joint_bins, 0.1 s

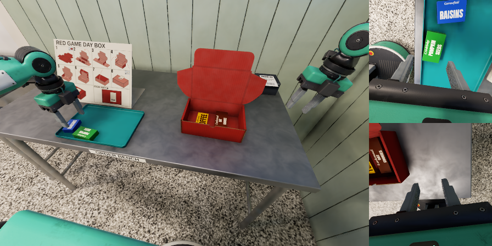R joints 114 51 -104 95 113 -84 44, 605 -267 184, 1 21 -98, -3 -98 -21, 43. L joints 126 84 -119 110 95 -95 111, 466 512 115, -1 0 -100, 100 -7 -1, 65. Torso joints 485. Base. Head 12 44. Camera 134 18 500, 70 15 -70, 21 -98 0

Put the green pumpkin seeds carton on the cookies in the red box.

128 128 128 128 128 128 128 101 122 128 126 128 125 136 127 151 128 128 128 128 128 128
